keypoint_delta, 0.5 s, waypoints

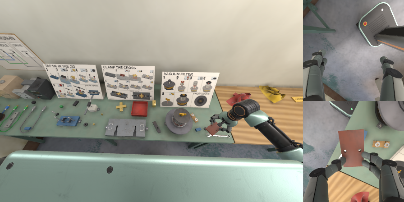R 422 632 217, 1 100 1, -53 0 85, 37, tips 0 -27 144, 12 27 146, -12 27 146. L -329 776 -2, 0 100 0, 75 0 -67, 126, tips 0 75 145, 12 -74 147, -12 -74 147. Base. Camera 1638, 0 84 54, 100 0 0

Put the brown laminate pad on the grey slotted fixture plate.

R405422454467501505530501492t500518494i500485496m500485496 L500500500
